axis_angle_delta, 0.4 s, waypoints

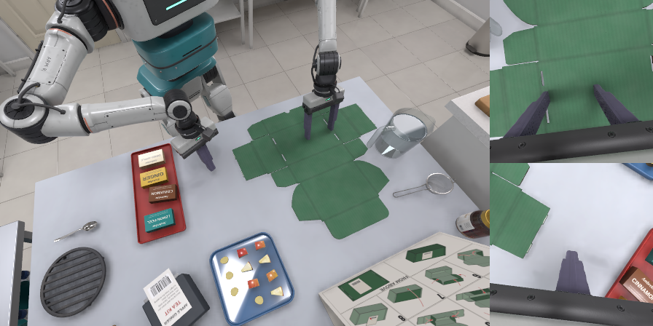R 448 -204 814, 24 0 -97, 1 -100 0, 0. L 598 194 778, 25 -9 -96, -34 -94 0, 90. Base. Camera 800 -339 1496, -36 29 -88, 68 73 -4

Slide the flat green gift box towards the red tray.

right position: 0.1 0.0 -0.1; rotation: -0.04 1.00 0.04 0.1; gripper: 0.0
left position: -1.5 -4.0 -0.8; rotation: 0.06 0.03 1.00 6.3; gripper: 9.0
base: 0.0 0.0 0.0
